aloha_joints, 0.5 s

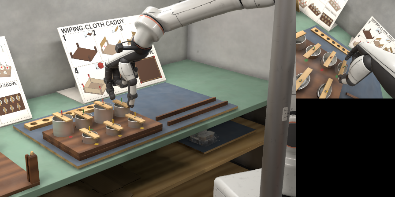R joints -43 0 111 -34 42 26, 493 366 893, 0 0 -100, 93 36 0, 48, tips 21 19 176, 21 115 178, 9 61 104, -14 57 92, -31 56 80. Torso joints 322. Base. Camera -908 773 1413, 89 -32 -34, -34 -94 -1
[-0.757, -0.006, 1.944, -0.591, 0.739, 0.456, 0.35, 0.021, 0.019, 0.176, 0.021, 0.115, 0.178, 0.009, 0.061, 0.104, -0.014, 0.057, 0.092, -0.031, 0.056, 0.080, 0.322, 0.000, 0.000, 0.000]

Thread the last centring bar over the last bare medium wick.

[-0.756, -0.018, 1.916, -0.583, 0.783, 0.418, 0.36, 0.021, 0.018, 0.176, 0.021, 0.115, 0.178, 0.009, 0.061, 0.105, -0.014, 0.057, 0.093, -0.030, 0.055, 0.085, 0.322, 0.000, 0.000, 0.000]
